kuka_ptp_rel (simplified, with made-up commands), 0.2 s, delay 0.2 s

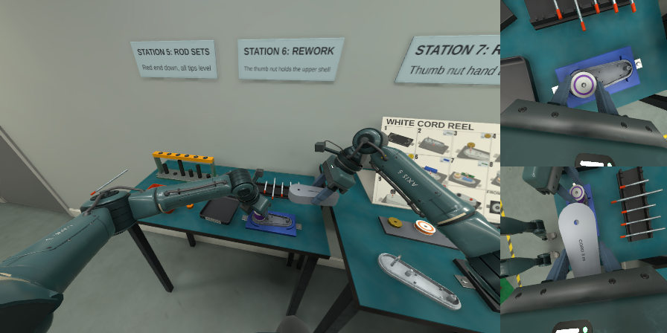R joints 66 26 -49 79 -98 95 -47, 542 -95 171, -1 44 -90, 100 2 0, 52. L joints 64 31 -76 96 54 -71 -146, 539 75 59, 39 -21 -90, -49 -87 0, 43. Torso joints 404. Base. Camera 116 19 530, 82 18 -55, 21 -98 0

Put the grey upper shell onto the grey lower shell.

R: GRIP(50.3)
L: PTP_REL {A1 -0.03, A2 -0.10, A3 -0.04, A4 -0.14, A5 -0.05, A6 0.05, A7 -0.01}
L: GRIP(33.3)
